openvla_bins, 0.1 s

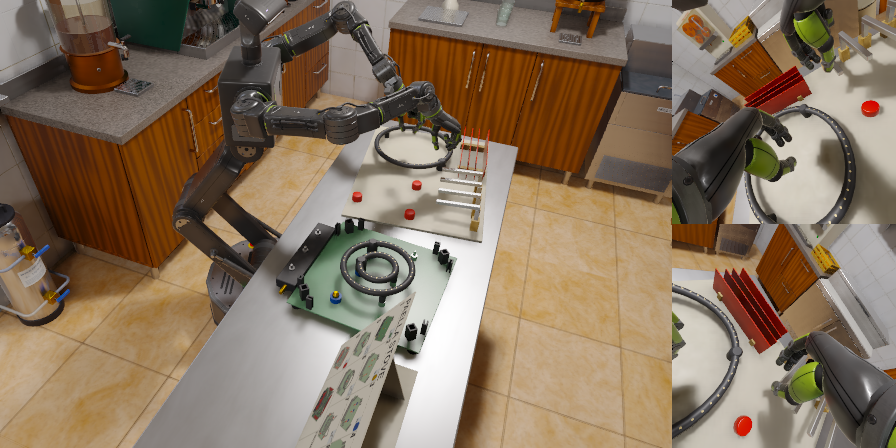R 350 -255 1678, -3 79 61, 99 -7 13, 24, tips 15 27 125, 24 66 125, 6 66 126, -10 40 66, -21 39 60. L 256 -334 1794, -3 79 62, -100 -8 5, 23, tips 15 -28 124, 24 -66 126, 7 -66 125, -10 -40 66, -22 -39 59. Base. Camera 1948, 3 -76 -65

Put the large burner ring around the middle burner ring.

122 126 131 130 108 112 63 128 128 128 128 128 128 128 128 128 128 128 128 128 128 128 132 120 137 129 107 109 61 128 128 128 128 128 128 128 128 128 128 128 128 128 128 128 128 128 128
